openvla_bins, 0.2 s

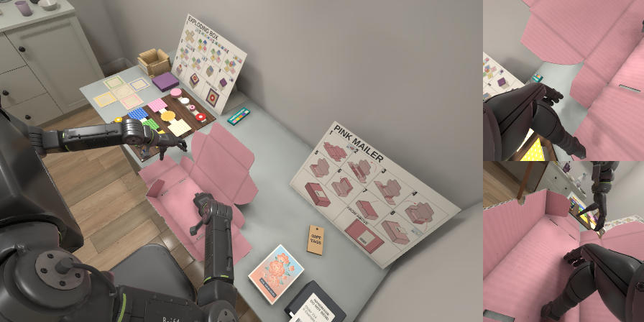R -141 182 893, -7 54 84, -52 -74 43, 81, tips 14 -10 102, 18 89 104, 4 89 106, -11 90 102, -24 88 86. L -272 -29 996, 0 55 84, -89 39 -25, 81, tips 13 10 103, 17 -89 104, 3 -89 105, -11 -90 102, -24 -88 86. Base. Camera 858, 5 -57 -82

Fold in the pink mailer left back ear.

128 128 128 128 128 128 226 128 128 128 128 128 128 128 128 128 128 128 128 128 128 128 135 145 117 128 129 126 255 128 128 128 128 128 128 128 128 128 128 128 128 128 128 128 128 128 128
